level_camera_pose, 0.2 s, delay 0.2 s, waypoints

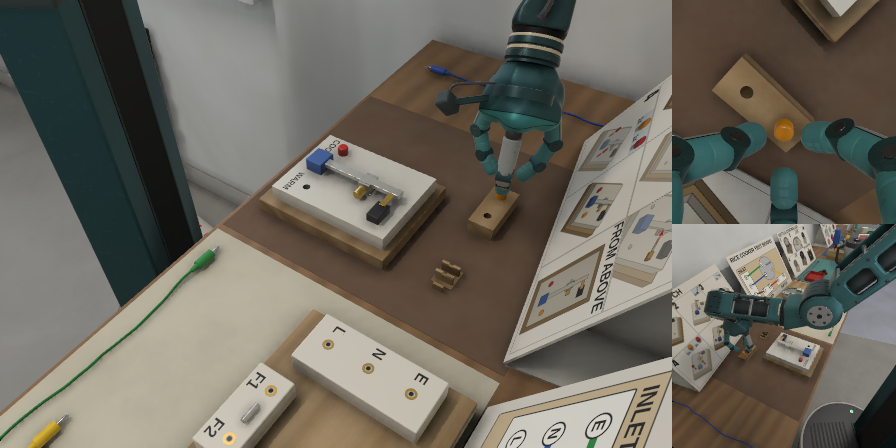R 199 522 595, 0 100 0, 36 0 93, 28, tips 0 -22 153, 19 11 153, -19 11 153. Base. Camera 586, -3 71 70, 100 4 0
R550631399500600500536500593028t500500500i500500500m500500500 B500500500

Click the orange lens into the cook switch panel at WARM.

R549636399500600500535500593028t500501500 B501500500
